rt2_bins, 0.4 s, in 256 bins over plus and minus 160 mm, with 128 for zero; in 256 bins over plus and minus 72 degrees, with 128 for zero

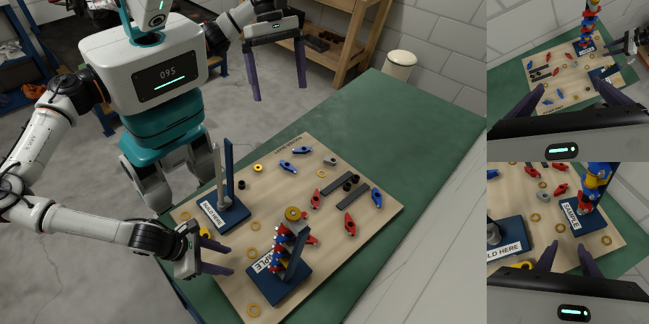R 576 -143 54, 36 56 -75, 84 -54 0, 51. L 422 176 390, 46 -13 -88, -28 -96 0, 125. Base. Camera 832 -311 835, -49 43 -76, 66 76 1

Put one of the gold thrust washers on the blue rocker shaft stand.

0 135 156 131 130 126 100 154 178 111 63 124 117 104 80 128 128 128
